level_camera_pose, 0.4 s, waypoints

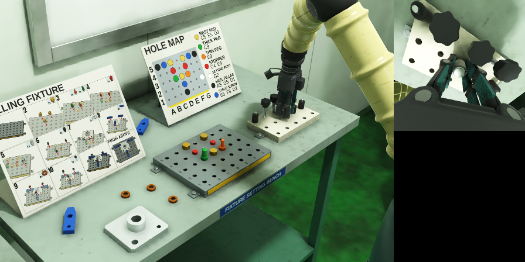R 331 858 1543, -1 100 0, 50 0 87, 25. Camera 913, 2 53 85, 100 -3 0
R583715636499600500550500587025

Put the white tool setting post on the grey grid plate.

R582701635499600500548500588000
